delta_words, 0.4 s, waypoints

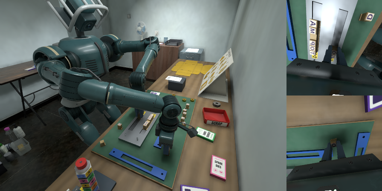R 83 470 368, 0 100 0, -29 0 -96, 16. L -31 460 581, 0 100 0, -90 0 44, 16. Base. Camera 511, -1 51 86, 100 2 0

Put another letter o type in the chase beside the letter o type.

R up 18 close 16 L right 1 up 1 open 15 B500500500
